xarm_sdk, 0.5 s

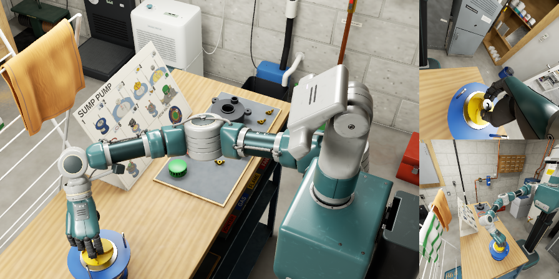R 564 125 147, -1 0 -100, -63 78 1, 24, tips 16 27 125, 24 65 125, 7 66 126, -10 40 66, -21 39 59. Base. Camera -16 620 1194, 33 -64 -70, -89 -45 -1
arm.set_servo_cartesian([564.2, 124.8, 146.9, 179.7, -0.1, -141.2])
arm.set_gripper_position(209)
arm.move_thumb(15.9, 27.0, 124.7)
arm.move_index(24.0, 64.8, 125.1)
arm.move_middle(6.7, 66.4, 125.6)
arm.move_ring(-9.7, 40.2, 66.1)
arm.move_little(-21.0, 39.4, 59.4)
base.move(0.0, 0.0, 0.0)

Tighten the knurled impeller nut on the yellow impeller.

arm.set_servo_cartesian([565.0, 123.1, 145.6, 180.1, 0.2, -177.7])
arm.set_gripper_position(52)
arm.move_thumb(15.7, 39.3, 120.9)
arm.move_index(22.7, 61.1, 123.8)
arm.move_middle(5.7, 58.1, 122.4)
arm.move_ring(-9.7, 40.2, 61.5)
arm.move_little(-20.2, 39.5, 55.1)
